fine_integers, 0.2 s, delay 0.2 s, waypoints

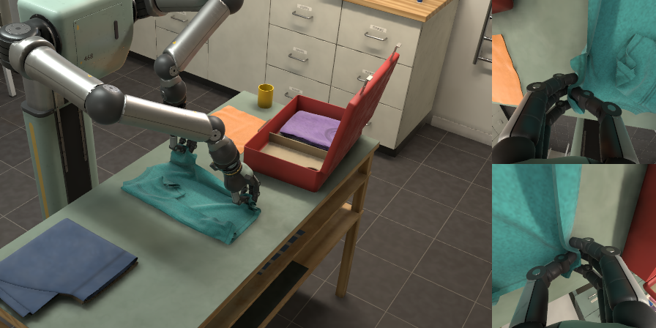R 653 52 37, 12 42 -90, -3 91 42, 0, tips 0 -5 142, 23 2 144, 0 13 148, -23 1 144. L 392 70 96, 0 20 -98, -8 -98 -19, 0, tips 0 5 142, 23 -3 144, 0 -13 148, -23 -2 144. Base. Camera 1434 -1182 1190, -44 69 -58, 82 57 5
65332,5156,3696,-24,29503,6482,42,0,-470,14247,2303,202,14402,0,1342,14805,-2303,133,14377,39175,7043,9625,-29426,1213,160,32,0,477,14239,2303,-322,14413,0,-1325,14805,-2303,-165,14403,0,0,0

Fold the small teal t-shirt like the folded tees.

65367,8500,3748,-10,29514,6403,0,0,380,13828,2303,70,14335,0,57,14359,-2303,166,14335,39201,10414,9554,-29466,1340,134,0,0,-369,13822,2303,-194,14352,0,-161,14368,-2303,-213,14390,3,-2979,-11
